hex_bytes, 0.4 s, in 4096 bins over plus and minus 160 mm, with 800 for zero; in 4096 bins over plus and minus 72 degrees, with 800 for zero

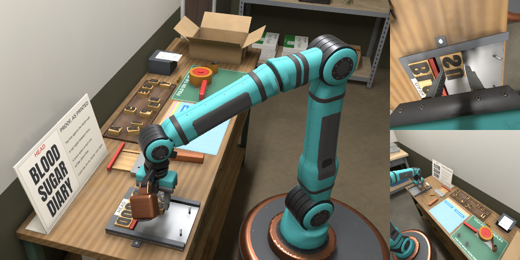R -92 904 917, 0 100 0, 96 0 -27, 48. Camera 942, 1 57 82, 100 -2 0

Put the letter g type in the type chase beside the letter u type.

8DF7A8691800800800906
